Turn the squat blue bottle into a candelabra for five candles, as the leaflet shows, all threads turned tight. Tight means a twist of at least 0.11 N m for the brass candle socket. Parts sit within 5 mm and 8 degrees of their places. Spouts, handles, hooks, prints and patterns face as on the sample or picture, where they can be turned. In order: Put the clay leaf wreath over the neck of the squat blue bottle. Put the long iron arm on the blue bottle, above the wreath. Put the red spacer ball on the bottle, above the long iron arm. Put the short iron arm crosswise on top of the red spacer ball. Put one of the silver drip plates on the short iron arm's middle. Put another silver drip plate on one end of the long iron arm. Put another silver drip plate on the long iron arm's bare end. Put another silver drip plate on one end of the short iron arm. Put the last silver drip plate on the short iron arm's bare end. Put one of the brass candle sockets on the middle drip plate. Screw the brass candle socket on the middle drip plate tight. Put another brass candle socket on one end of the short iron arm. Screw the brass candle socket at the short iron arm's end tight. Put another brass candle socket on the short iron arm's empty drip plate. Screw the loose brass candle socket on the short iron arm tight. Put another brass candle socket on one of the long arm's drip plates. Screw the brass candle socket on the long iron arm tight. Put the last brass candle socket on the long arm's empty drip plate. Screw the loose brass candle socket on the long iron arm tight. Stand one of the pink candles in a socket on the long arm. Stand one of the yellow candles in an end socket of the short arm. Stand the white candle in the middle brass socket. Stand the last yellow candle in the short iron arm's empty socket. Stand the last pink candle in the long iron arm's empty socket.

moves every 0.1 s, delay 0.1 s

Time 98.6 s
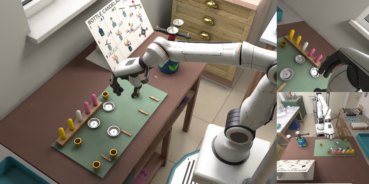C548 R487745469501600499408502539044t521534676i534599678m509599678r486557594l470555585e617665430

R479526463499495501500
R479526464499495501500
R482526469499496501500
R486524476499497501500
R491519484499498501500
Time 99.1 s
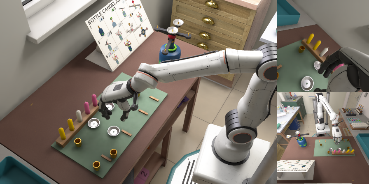C548 R476759449502600499405502531044t521534676i534599678m509599678r486557594l470555585e607665434

R495515491
R498509497
R500503500
R500500501500499500500
hold
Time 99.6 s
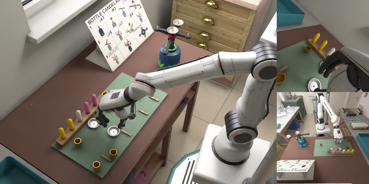C548 R474765446501600498404502530044t521534676i534599678m509599678r486557594l470555585e603665434

hold
R501499500
hold
hold
R501499501
R501499502
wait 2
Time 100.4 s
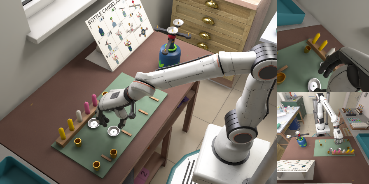C548 R474765446501600498404502529044t521534676i534599678m509599678r486557594l470555585e603665434

hold
R500508501
R499517501
R500522501
R501520501
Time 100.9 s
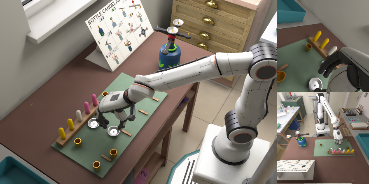C548 R473770446501600498404502529044t521534676i534599678m509599678r486557594l470555585e601665435

R501515501
R501509501
R501504500
hold
hold
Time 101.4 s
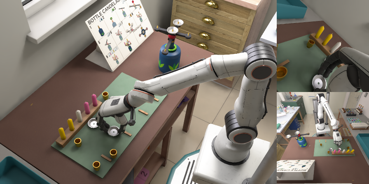C548 R473776446501600498404502529044t521534676i534599678m509599678r486557594l470555585e598665435

Rt500502500i500498500m500498500
Rt500508500i500493500m500492500
Rt500511500i500489500m500489500
Rt500511500i500489500m500501500
Rt500499500m500499499
Rt501503499i499502500m500496499r500500499l501500499
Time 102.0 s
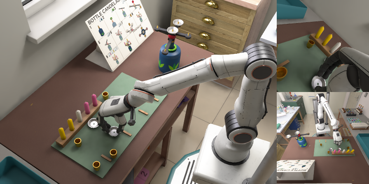C548 R474776446501600498404502529028t521542677i534588678m509595678r486557594l470555585e598665435

Rt501507498i499500499m500493499r500500496l501501496
Rt501510497i499500499m500493498
Rt501512497i499498499r500500496l501501496
Rr500500496l501501497
Rt501511497r500501496l501501497
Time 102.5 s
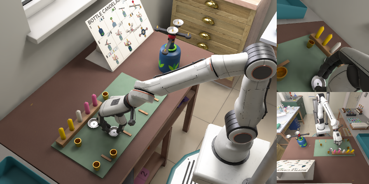C548 R473776446501600498404502529029t521541677i533589677m509594678r486557589l470557580e598665435

Ri500498499r500501496l500501497
Rr500501496l500500497
R501499501r500501496l500501497
R500496501
R500491500r499501497l500501497
